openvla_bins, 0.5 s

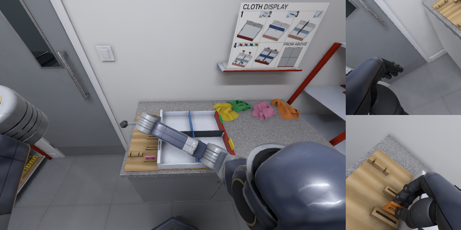R -120 81 708, -1 65 76, -4 -76 65, 0, tips 16 40 124, 28 51 125, 7 53 126, -10 42 56, -22 42 51. L -487 246 293, 1 72 70, 11 69 -71, 96, tips 15 12 123, 21 -106 124, 4 -106 125, -13 -107 122, -28 -104 102. Base. Head -26 44. Camera 645, 0 -71 -70

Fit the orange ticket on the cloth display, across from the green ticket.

132 101 111 130 94 94 0 128 128 128 128 128 128 128 128 128 128 128 128 128 128 128 128 128 128 128 128 128 255 128 128 128 128 128 128 128 128 128 128 128 128 128 128 128 128 128 128 128 128
